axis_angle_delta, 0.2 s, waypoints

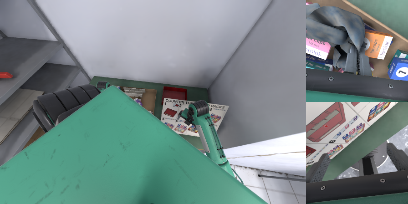R 423 23 1010, 0 0 -100, 0 -100 0, 110. L 244 630 880, 0 2 -100, 61 79 1, 3. Base. Camera 104 44 1658, 40 34 -85, 64 -77 0

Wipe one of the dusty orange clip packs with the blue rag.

right position: 0.0 0.0 0.0
left position: 1.3 1.7 -0.4; rotation: -0.88 0.39 0.27 0.2; gripper: 0.0
base: 0.0 0.0 0.0
